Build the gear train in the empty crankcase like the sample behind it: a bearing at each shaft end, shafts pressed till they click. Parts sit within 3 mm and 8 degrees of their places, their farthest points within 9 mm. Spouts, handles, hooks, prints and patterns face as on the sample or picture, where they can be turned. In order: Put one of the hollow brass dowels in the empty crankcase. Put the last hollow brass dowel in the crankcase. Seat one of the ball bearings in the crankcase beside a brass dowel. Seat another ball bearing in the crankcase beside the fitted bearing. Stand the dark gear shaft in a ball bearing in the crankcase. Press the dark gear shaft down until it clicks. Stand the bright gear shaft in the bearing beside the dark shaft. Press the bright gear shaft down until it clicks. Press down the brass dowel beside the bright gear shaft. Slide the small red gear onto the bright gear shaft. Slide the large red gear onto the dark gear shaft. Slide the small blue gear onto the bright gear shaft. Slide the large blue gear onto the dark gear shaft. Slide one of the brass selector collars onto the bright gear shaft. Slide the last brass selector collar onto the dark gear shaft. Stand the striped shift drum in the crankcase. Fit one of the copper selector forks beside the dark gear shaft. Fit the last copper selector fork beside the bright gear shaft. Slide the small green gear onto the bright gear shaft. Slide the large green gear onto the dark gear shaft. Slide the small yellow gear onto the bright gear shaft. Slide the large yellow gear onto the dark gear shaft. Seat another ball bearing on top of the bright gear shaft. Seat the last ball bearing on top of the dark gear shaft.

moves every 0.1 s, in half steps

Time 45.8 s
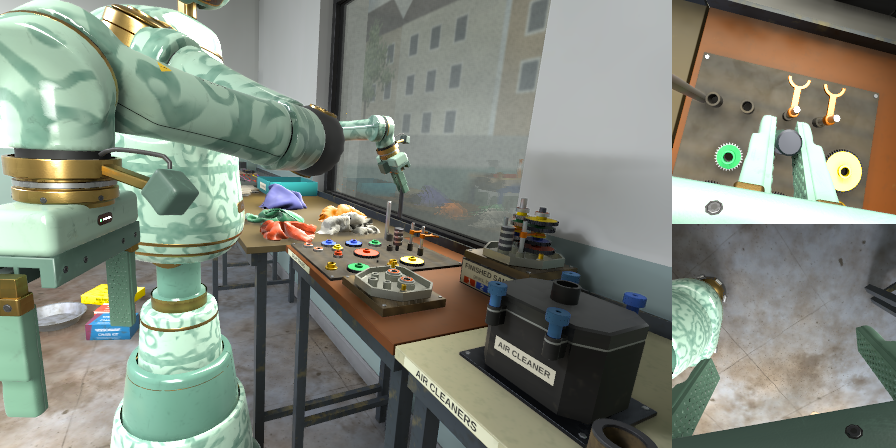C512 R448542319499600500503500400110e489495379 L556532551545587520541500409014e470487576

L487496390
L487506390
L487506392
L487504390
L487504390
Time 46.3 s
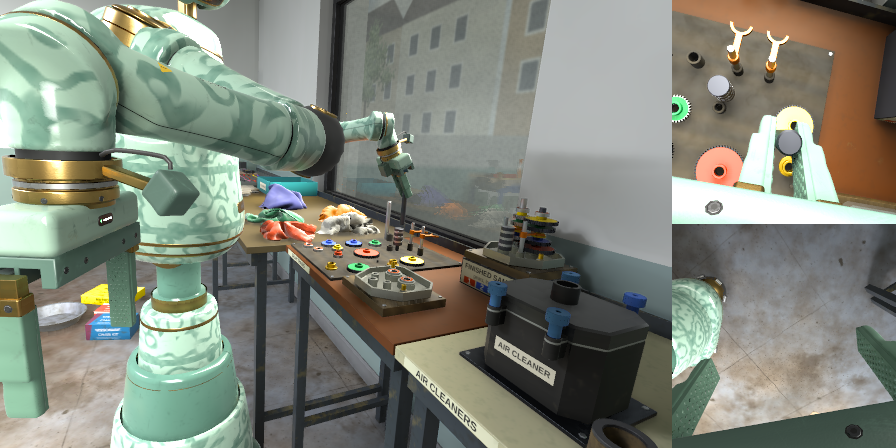C512 R448542319499600500503500400110e489495379 L553531519545587520541500409014e480489562

L487504390
L487504392
L485506392
L487504392
L487504392
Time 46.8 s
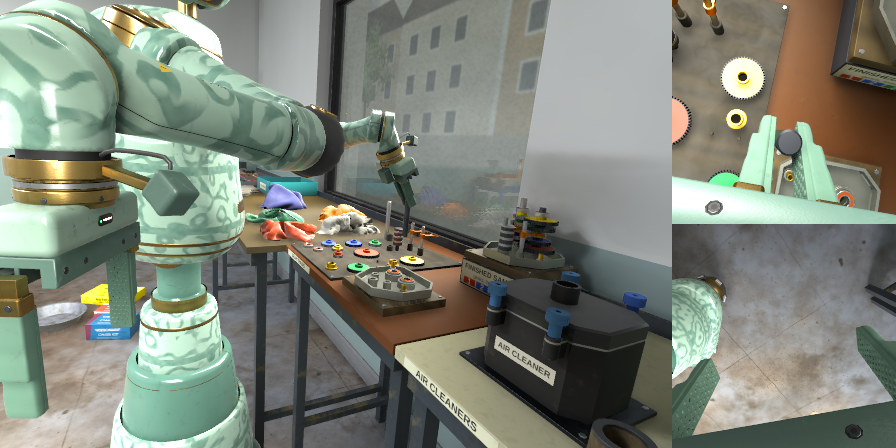C512 R448542319499600500503500400110e489495379 L549533489545587520541500409014e489490541

L487504392
L487506392
L487508392
L487518402
L489528418
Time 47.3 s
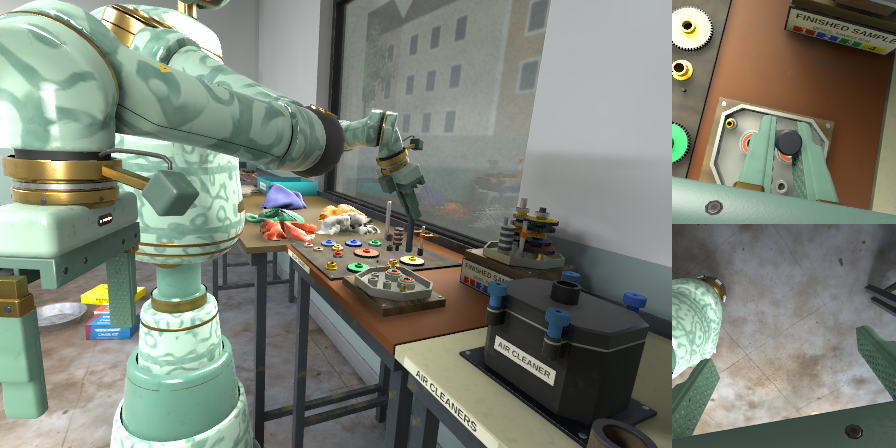C512 R448542319499600500503500400110e489495379 L546536460545587521541501409014e490490515

L492534454
L496532486
L498520502
L500506502
hold
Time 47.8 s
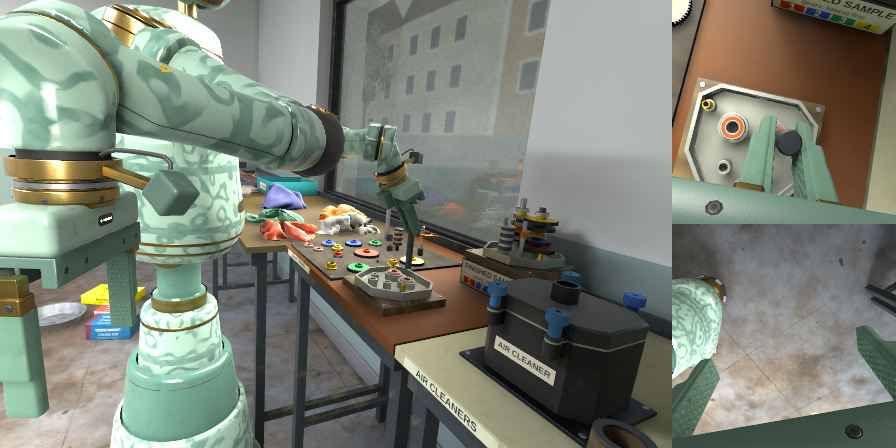C512 R448542319499600500503500400110e489495379 L545543454545587520541500409014e488492509

hold
hold
hold
L498496502
L498496502
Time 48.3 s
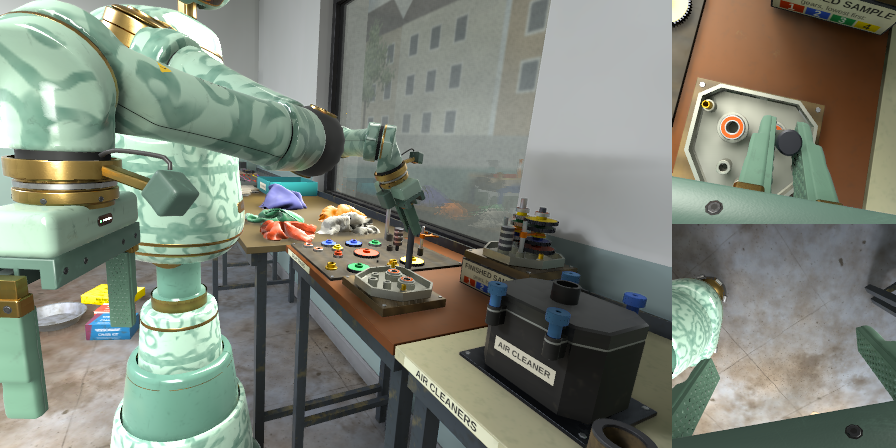C512 R448542319499600500503500400110e489495379 L545542454545587520541500409014e488492509

hold
hold
L498510500
L498522500
L498526500
L498524500
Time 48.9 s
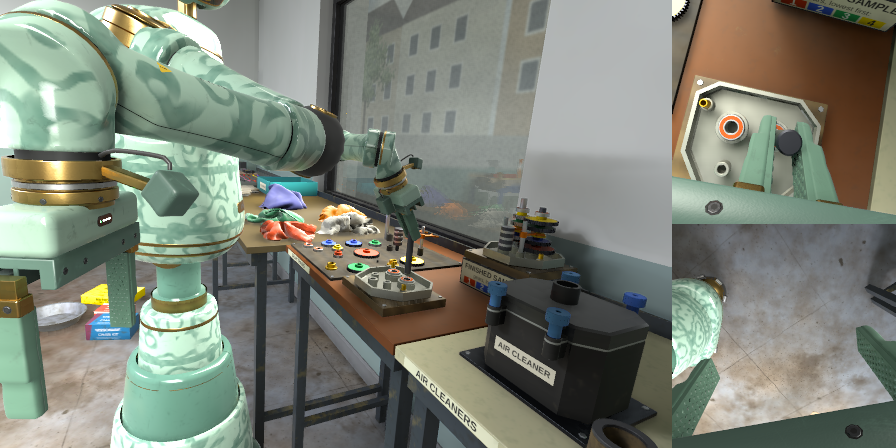C512 R448542319499600500503500400110e489495379 L545546454545587520541500409014e488494508

L500520502
L500514502
L498514500
L498516502
L500510502
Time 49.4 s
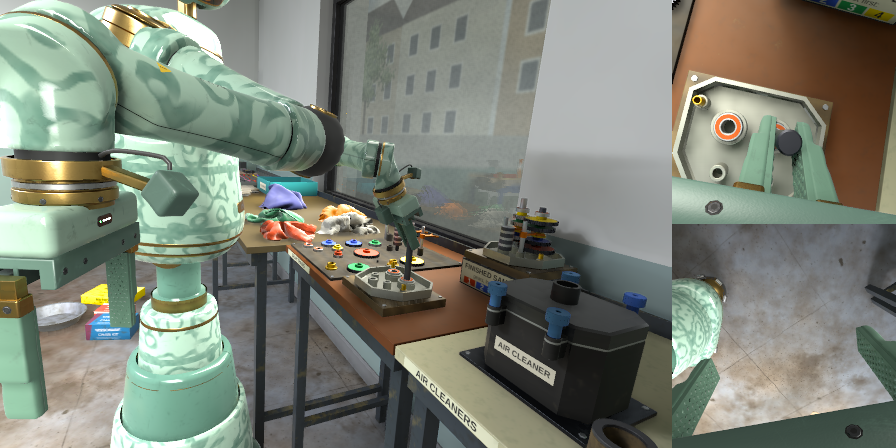C512 R448542319499600500503500400110e489495379 L545551454545587520541500409014e487496508

hold
hold
hold
L498500500502500500510
L498500500502500500506
hold
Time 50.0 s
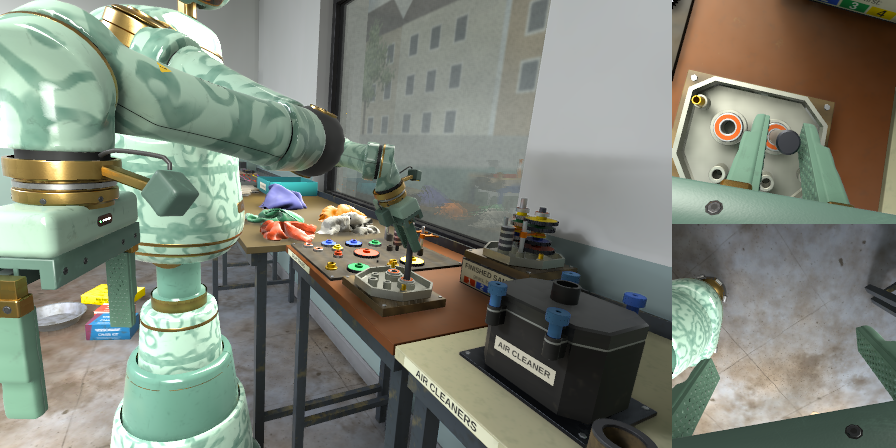C512 R448542319499600500503500400110e489495379 L545552454545587520541500409024e487496507

hold
hold
hold
hold
hold
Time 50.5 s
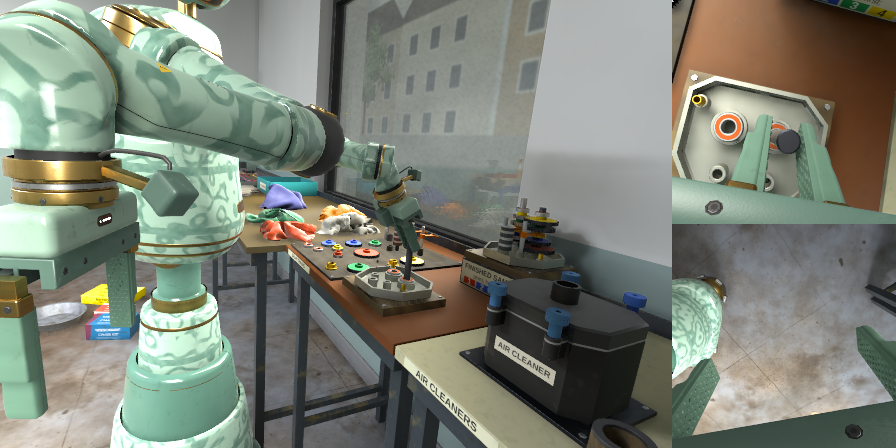C512 R448542319499600500503500400110e489495379 L545552454545587521541501409020e486496507

L500488500
L500472502500500502500
L500460502
L502456500
L502458500
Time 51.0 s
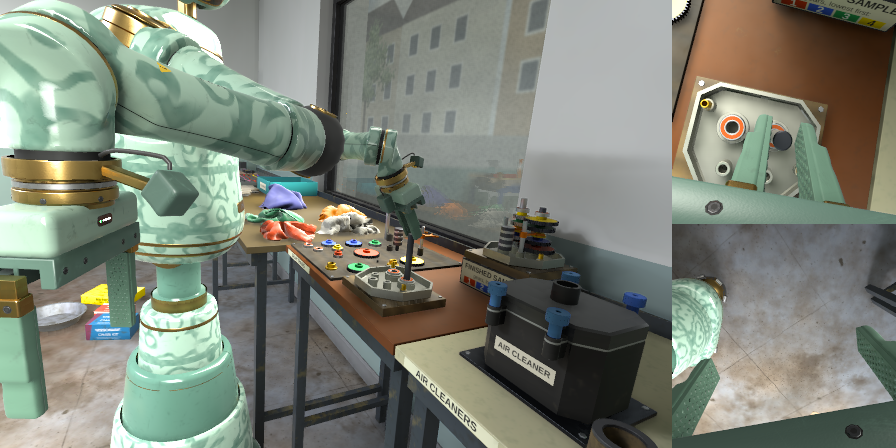C512 R448542319499600500503500400110e489495379 L545544454544587520541501409020e488493508

L500458500
L500466502
L500482502
hold
hold
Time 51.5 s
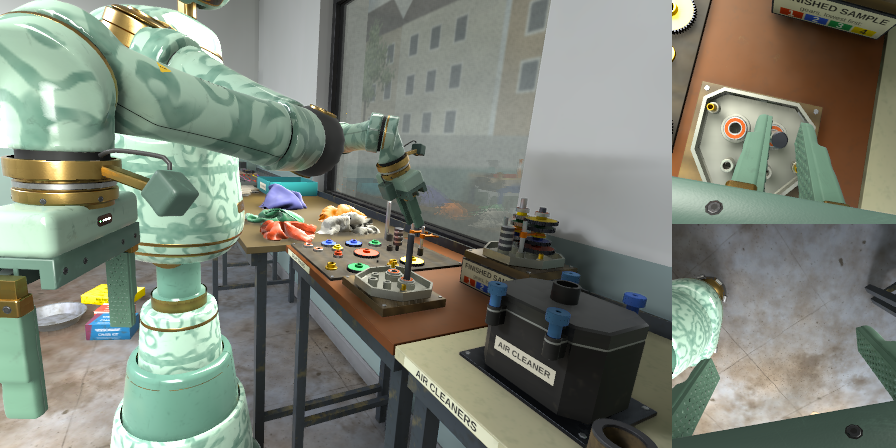C512 R448542319499600500503500400110e489495379 L545538455544587520541501409020e489491509

L498500500500500500480
hold
hold
hold
L500500500
L500508500
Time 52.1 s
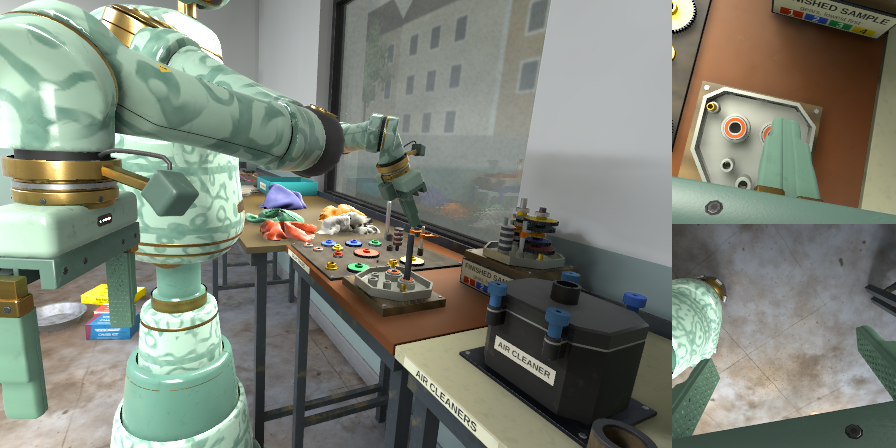C512 R448542319499600500503500400110e489495379 L545539455544587520541501409000e489491509

L500516500
L498520500
L498522500
L500522500
L500522500
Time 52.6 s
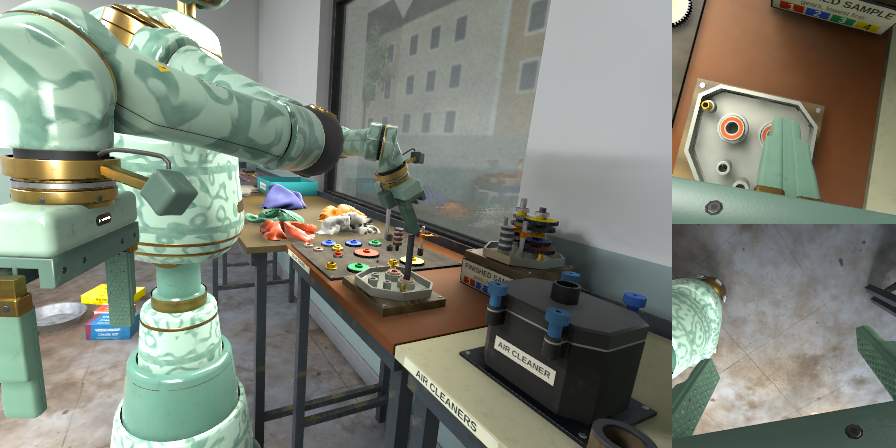C512 R447542319499600500503500400110e489495379 L545543454545587520541500409000e488493508

L498530502
L500538502
hold
hold
hold
hold
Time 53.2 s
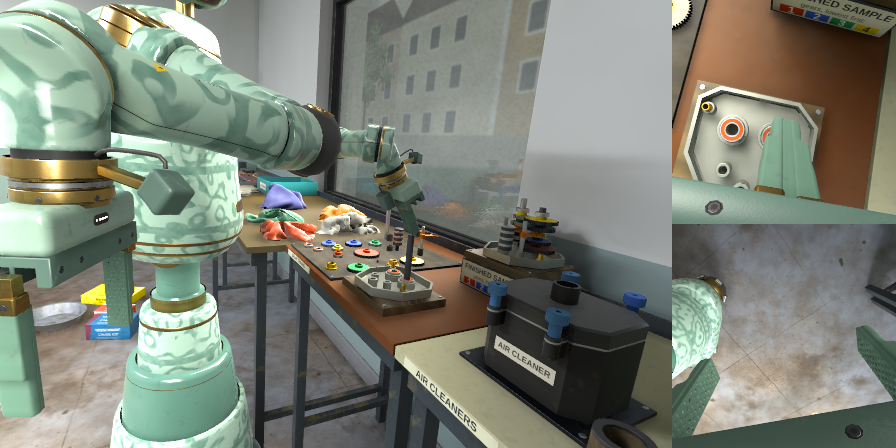C512 R447542319499600500503500400110e489496379 L545543454547586521541500409000e488493508

L500518500
L498500500
L498494500
L498494500498500502521
hold
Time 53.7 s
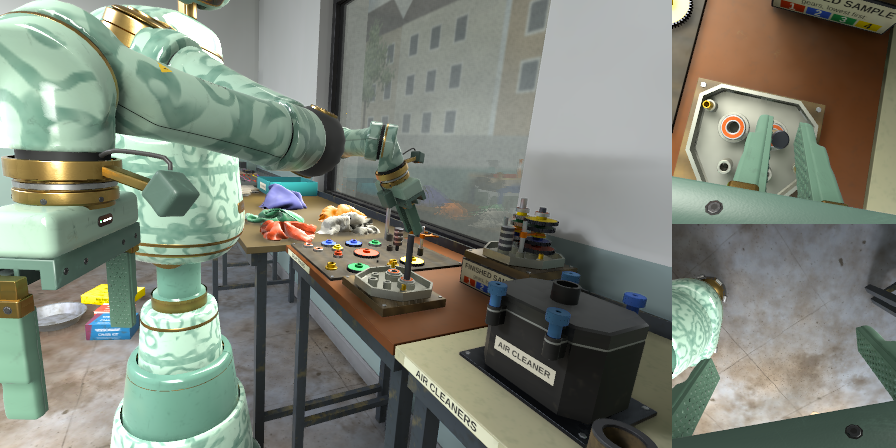C512 R448542319499600500503500400110e489495378 L545542454544587520541501409021e488493508

hold
hold
L500502500
L498510500
L498518500
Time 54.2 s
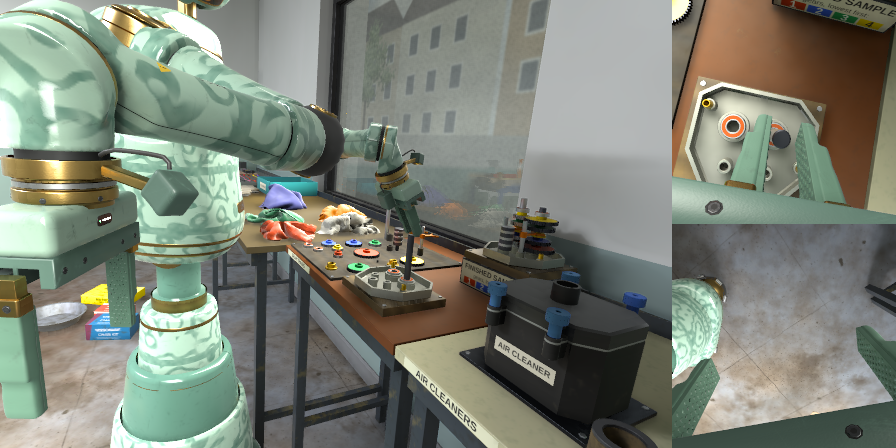C512 R448542319499600500503500400110e489495378 L545544454544587520541501409021e488493508

L500516500
L500508502
hold
L498500500
L498500500500500500479
hold
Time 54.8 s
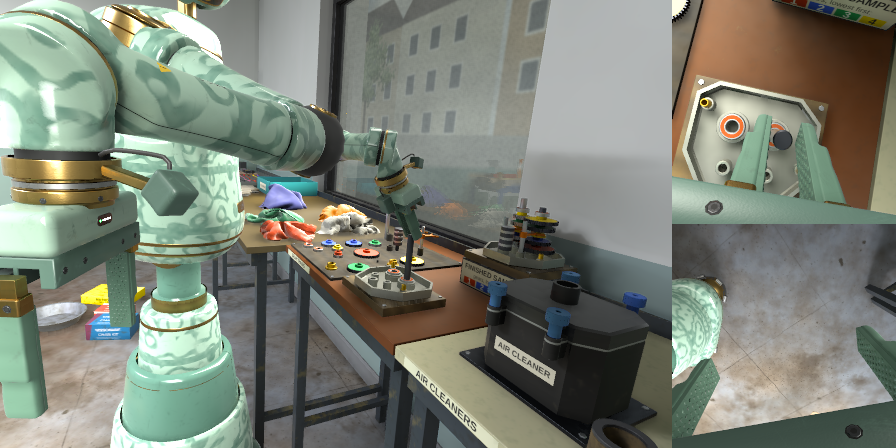C512 R448542319499600500503500400110e489495379 L545545454544587520541501409021e488494508

L500500500
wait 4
L500498500
L500496500
hold
L500494500
hold
hold
L500494500500500500510
L500494500500500500508
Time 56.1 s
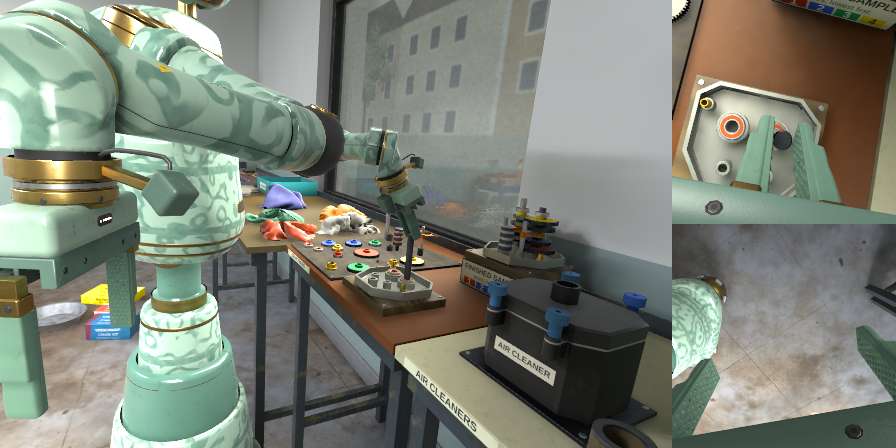C512 R448542319499600500503500400110e489495378 L545545454544587520541501409024e488494508

hold
hold
L498492502
L498478502
L500468522e512484526
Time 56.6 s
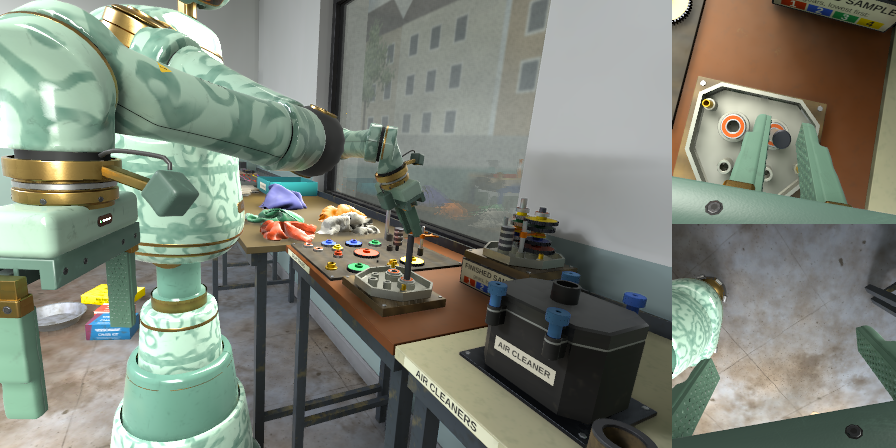C512 R448542319499600500503500400110e489495379 L545543454544588520541501409022e488493508

L502466556
L503474588
L505484606500500500500
L505492612
L505496614
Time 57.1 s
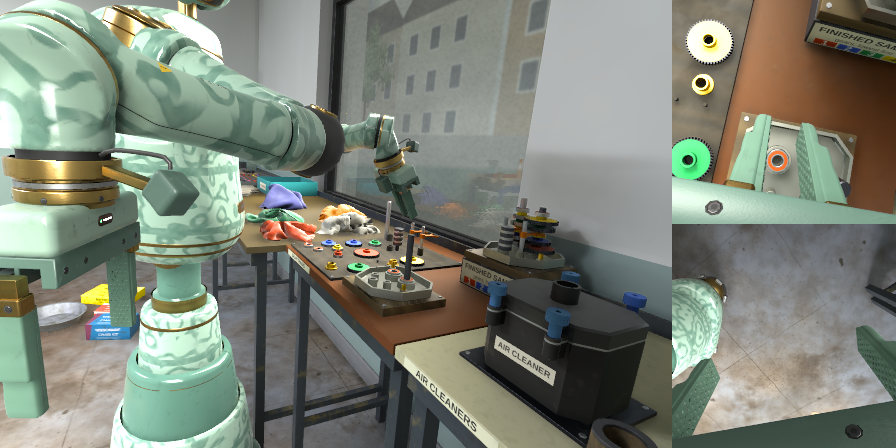C512 R448542319499600500503500400110e489495378 L546537474545587520540500408022e490492531

L505498614
L505496614
L503496614
L503496612
L505496612
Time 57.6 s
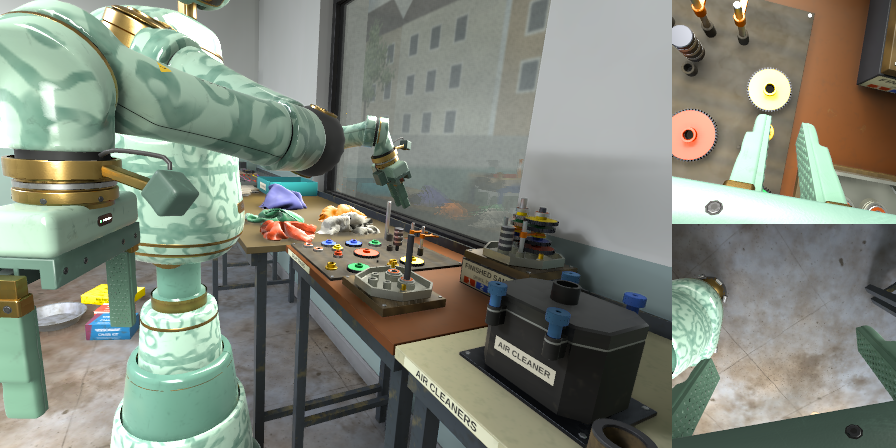C512 R448542319499600500503500400110e489495378 L547536504544587520540501408022e483491556

L505496612
L505496612500500500505
L505496612
L505494612
L505496612
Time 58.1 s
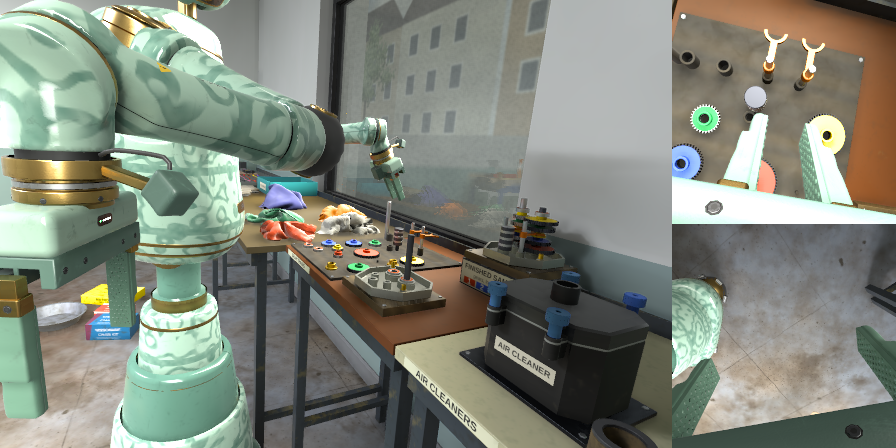C512 R448542319499600500503500400110e489495378 L549535538544588520540500408027e471489575

L505496612
L505494612
L503494612
L503496610500500498500
L503504606
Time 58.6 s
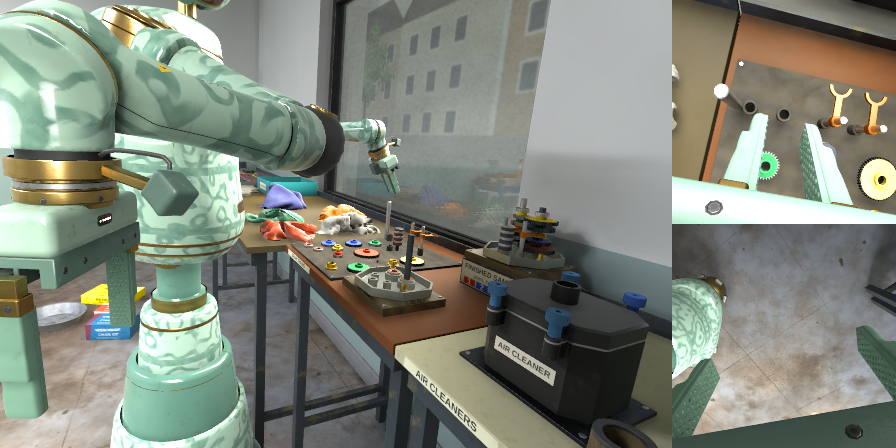C512 R448542319499600500503500400110e489495378 L551534565544588520540500408027e460486586

L505516598
L504526570
L502532532
L500526506
L498514498
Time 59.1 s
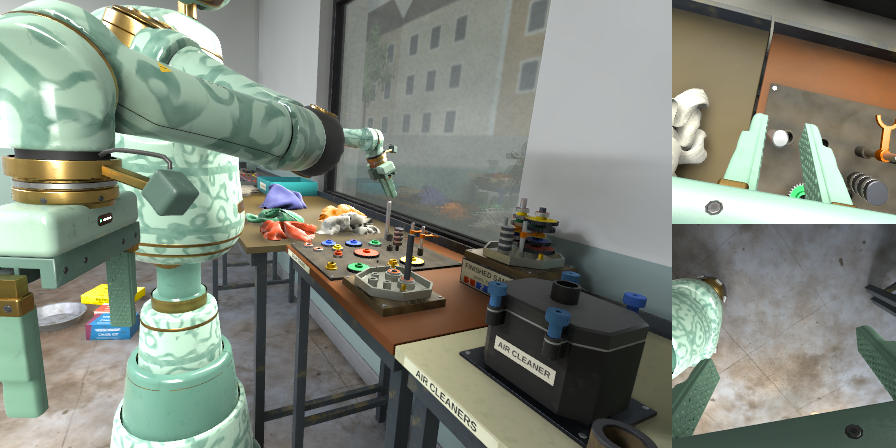C512 R448542319499600500503500400110e489495378 L552541584545587520540500408027e456487587

hold
hold
L500498500
L500502500
L500508498
L500522498
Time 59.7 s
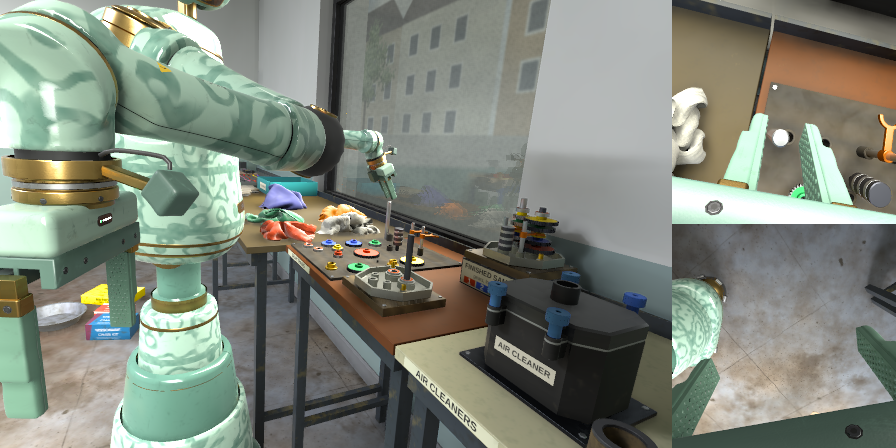C512 R448542319499600500503500400110e489495378 L552542583545587520540500408027e456487587

L500534500
L500542502
L498544502
L500538500
L500530498
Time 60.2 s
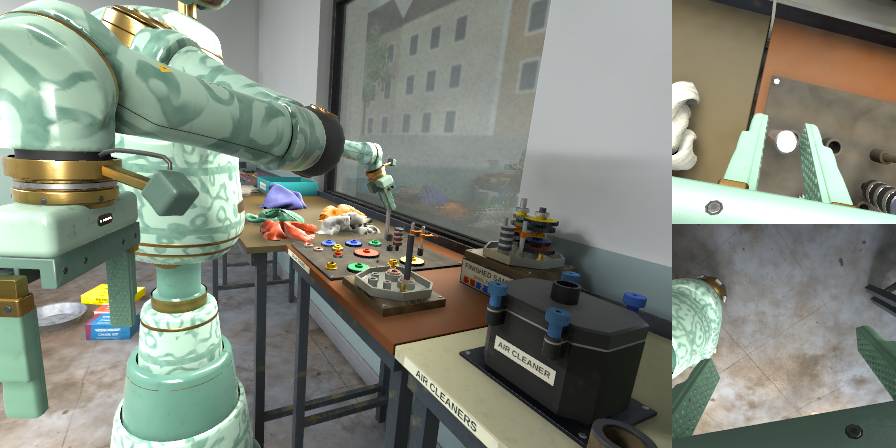C512 R448542319499600500503500400110e489495378 L552553583544587520540500408027e457491585

L498518500
L498508500
hold
L500500500
L500500500500500500473
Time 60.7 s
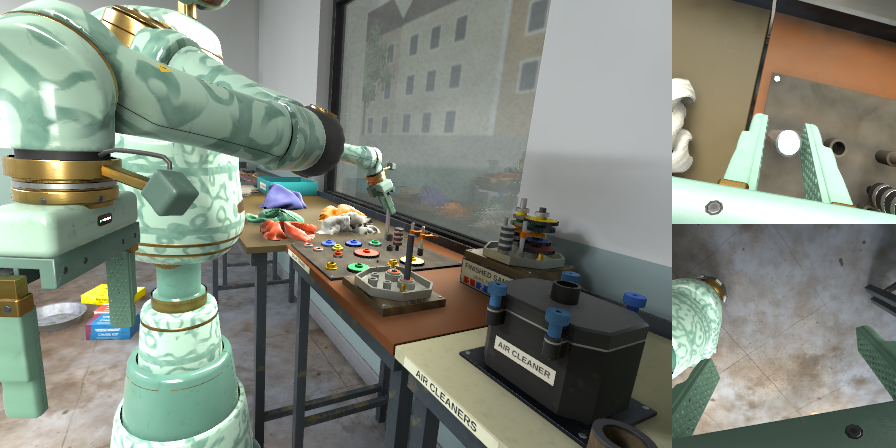C512 R448542319499600500503500400110e489495378 L552555583545587520540500408027e457493584

hold
hold
hold
L498498500
L498486500
L498468500
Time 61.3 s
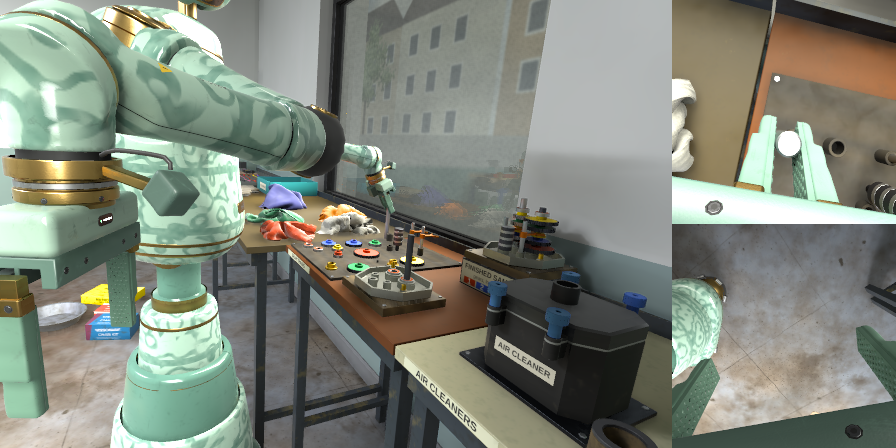C512 R448542319499600500503500400110e489495378 L552554583545587520540500408014e457492585

L500440500
L500418494
L496410476
L494412456
L492436430e514476498
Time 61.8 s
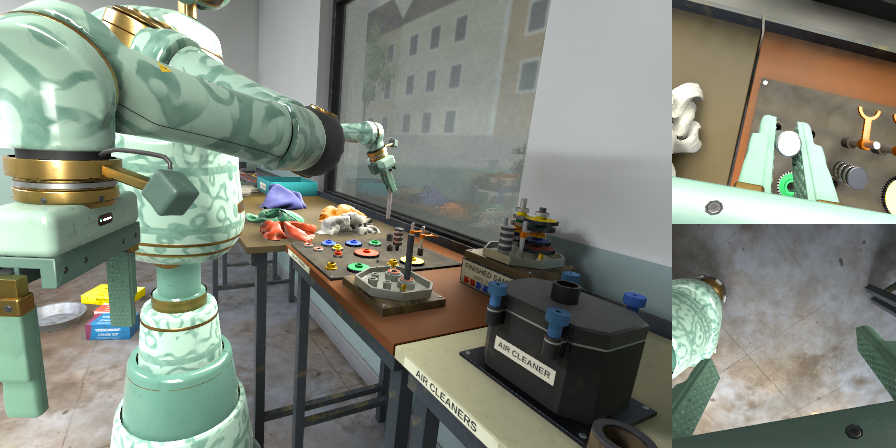C512 R448542319499600500503500400110e489495378 L551533577545587520540500409014e457485587

L491466408
L491486396
L489496392
L489498392500500500500
L489500394
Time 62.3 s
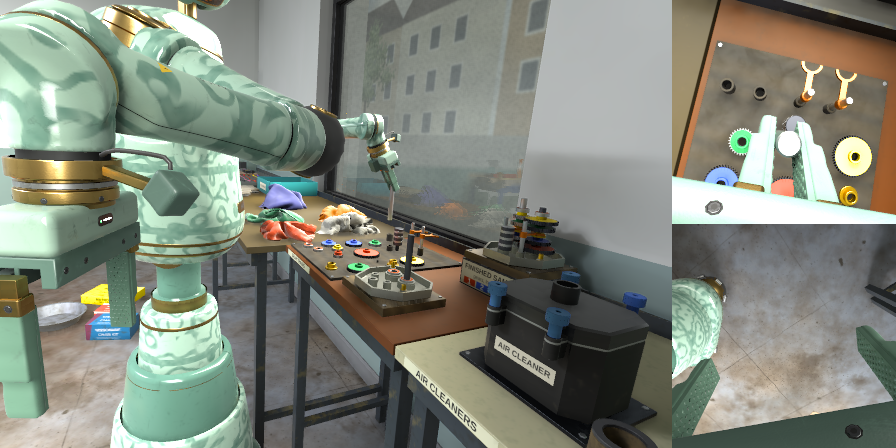C512 R448542319499600500503500400110e489495379 L548531552545587520540501409014e464486582

L489500394
L489500394
L489498394
L487500394
L487500394
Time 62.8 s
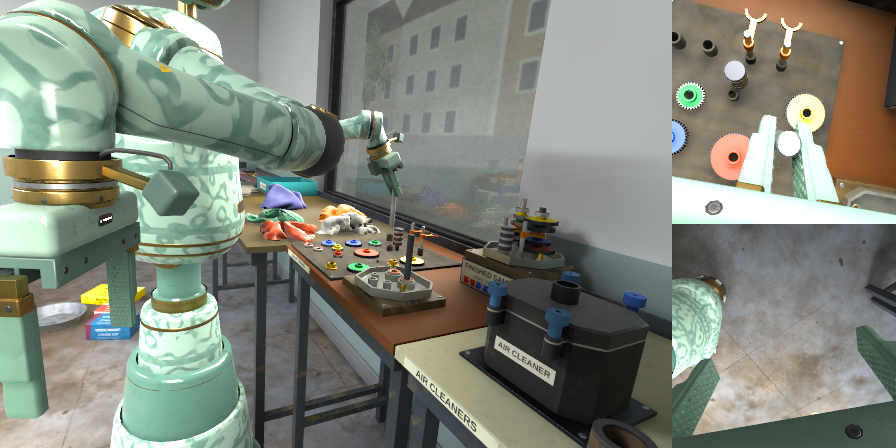C512 R448542319499600500503500400110e489495379 L545531523545587520541501409014e476488569

L489498394
L489498396
L489500396
L487500394
L489498394
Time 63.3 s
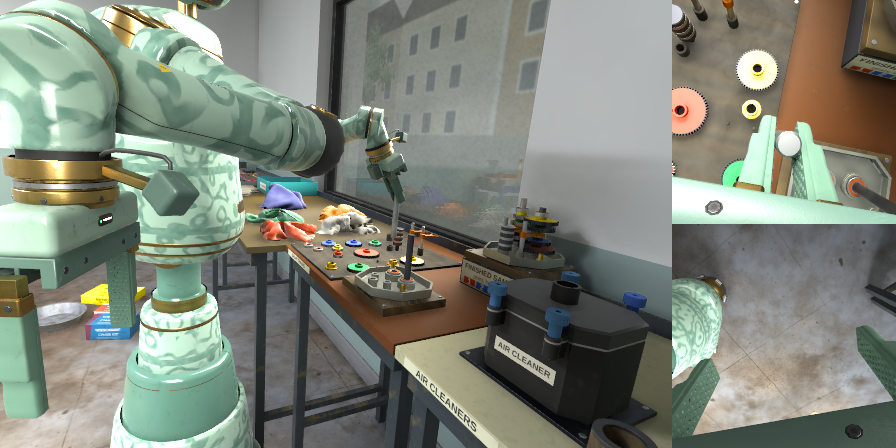C512 R448542319499600500503500400110e489495379 L542531494545587521541501409014e487489549

L489500396
L489504398
L489514408
L491526424
L492532456
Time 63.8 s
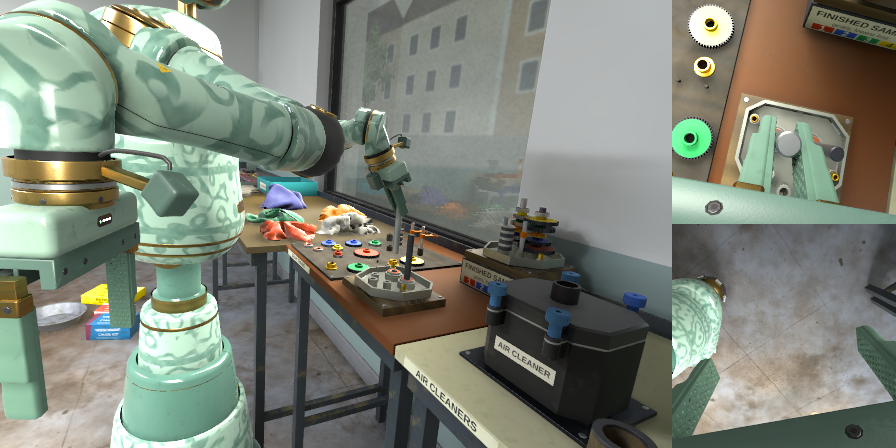C512 R448542319499600500503500400110e489495379 L539536467545587521541501409014e491489526

L496528486
L498518502
hold
hold
L500498500
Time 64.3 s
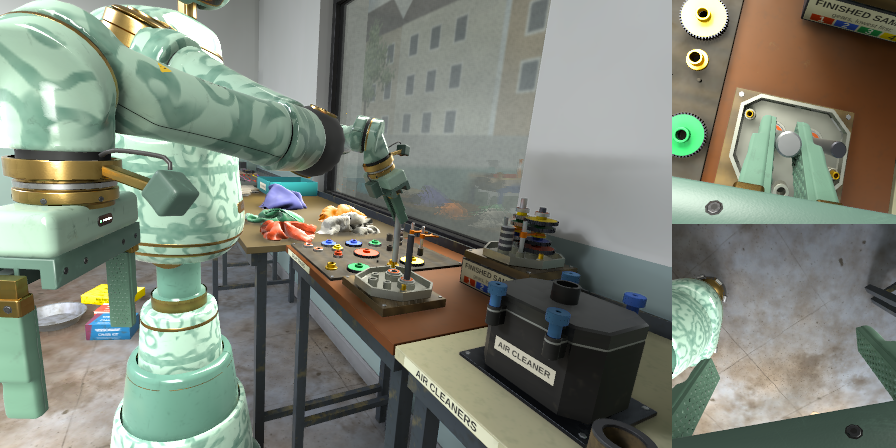C512 R448542319499600500503500400110e489495378 L539539467545587520540500408014e490492524

L500500500
L500510502
L500520502
L500524500
L498524500
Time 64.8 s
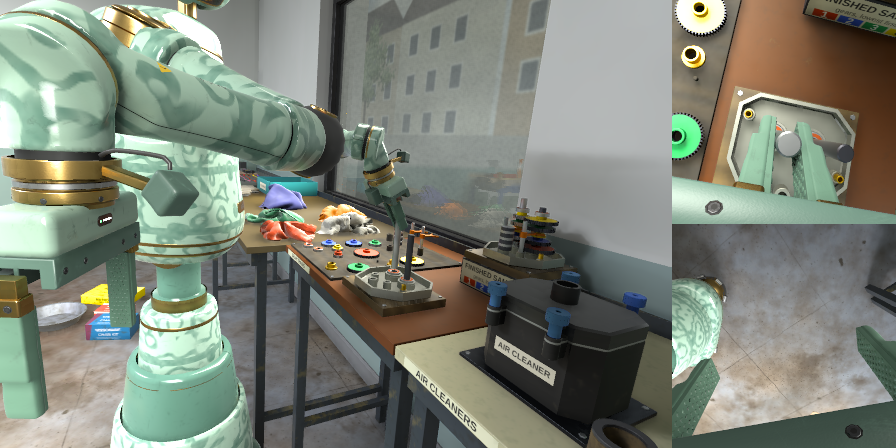C512 R448542319499600500503500400110e489495378 L540544467545587520540501409014e489494524

L498518500
L498512500
L498512500
L500516500
L500512500
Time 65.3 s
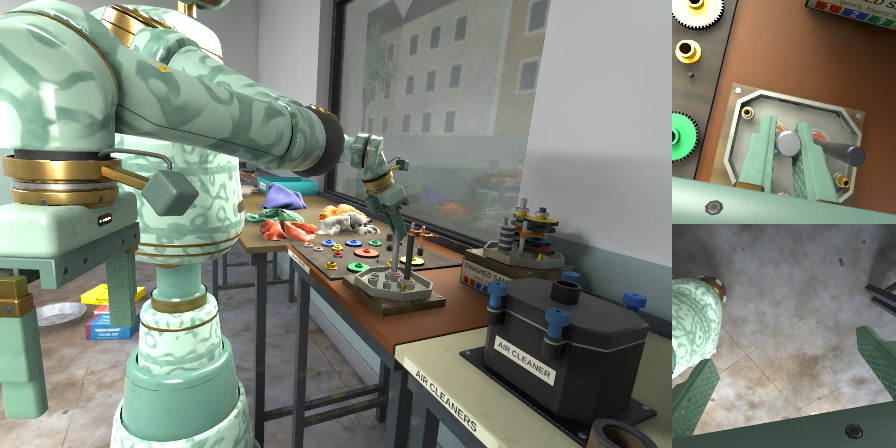C512 R448542319499600500503500400110e489495378 L540548467545587520540501408014e489496523

hold
hold
hold
L498502502
L500500502500500502510
L500500500500500502506
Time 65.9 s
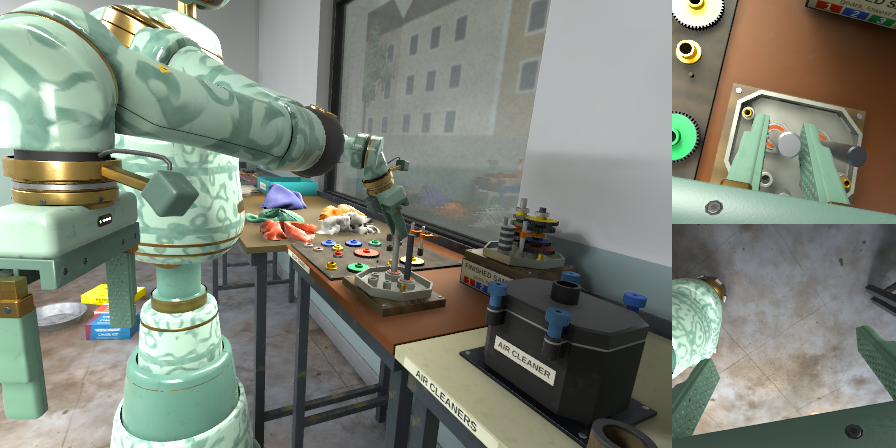C512 R448542319499600500503500400110e489495378 L540548467545587520540501408024e489496523

L498496500
L498482500
L500466502
L500460502
L500460500
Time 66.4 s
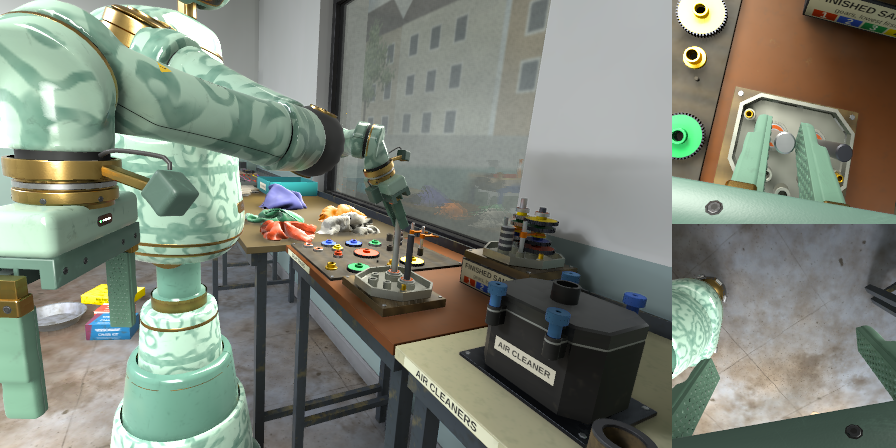C512 R448542319499600500503500400110e489495378 L540541467544587520540501408020e490493524

L500458500
L500462500
L500476500
L498490500
hold
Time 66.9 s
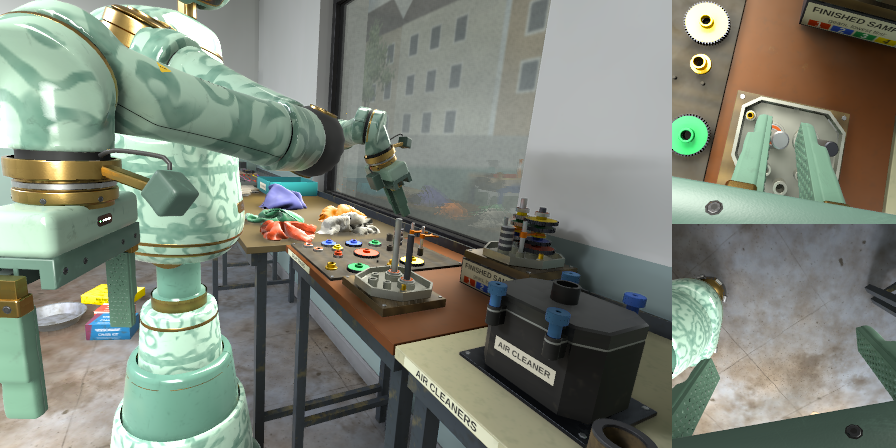C512 R448542319499600500503500400110e489495378 L540535467544587520540501408020e491489524

hold
L500500500500500500480
hold
hold
hold
hold
